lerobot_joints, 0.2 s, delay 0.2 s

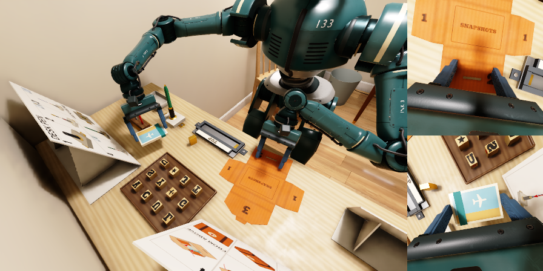R joints 86 59 -91 81 -73 70 -50, 540 -310 80, 14 38 -91, 93 -36 -1, 99. L joints 40 27 -68 130 -158 107 77, 373 73 17, 48 0 -88, 2 -100 1, 71. Torso joints 334. Base. Camera 803 174 570, -52 -46 -72, -60 79 -8
{"right_j1.pos": 85.8, "right_j2.pos": 58.8, "right_j3.pos": -91.0, "right_j4.pos": 81.0, "right_j5.pos": -73.0, "right_j6.pos": 69.6, "right_j7.pos": -50.4, "right_grip.pos": 90, "left_j1.pos": 40.5, "left_j2.pos": 27.3, "left_j3.pos": -68.0, "left_j4.pos": 130.0, "left_j5.pos": -158.0, "left_j6.pos": 107.4, "left_j7.pos": 77.0, "left_grip.pos": 64, "t1.pos": 334.2, "forward.pos": 0.0, "left.pos": 0.0, "turn_left.pos": 0.0}

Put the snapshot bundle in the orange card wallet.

{"right_j1.pos": 90.6, "right_j2.pos": 54.3, "right_j3.pos": -94.1, "right_j4.pos": 96.6, "right_j5.pos": -84.0, "right_j6.pos": 65.6, "right_j7.pos": -14.7, "right_grip.pos": 82, "left_j1.pos": 47.8, "left_j2.pos": 28.9, "left_j3.pos": -69.5, "left_j4.pos": 131.8, "left_j5.pos": -150.0, "left_j6.pos": 108.0, "left_j7.pos": 81.5, "left_grip.pos": 36, "t1.pos": 333.8, "forward.pos": 0.0, "left.pos": 0.0, "turn_left.pos": 0.0}
